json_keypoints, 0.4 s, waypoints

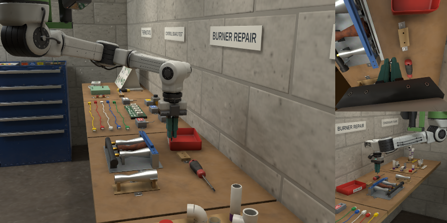R 791 11 114, -1 0 -100, 100 -3 -1, 8. Base. Camera 476 -1125 481, 25 94 -23, 97 -25 1
{"arm": {"points": [791.3, 11.2, 233.7, 776.7, 11.2, 113.8, 804.5, 10.3, 113.6]}, "base": [0.0, 0.0, 0.000]}

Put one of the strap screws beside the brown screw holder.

{"arm": {"points": [849.0, 33.1, 194.5, 838.8, 33.2, 74.5, 859.1, 32.5, 74.5]}, "base": [-0.1, 0.0, 0.000]}
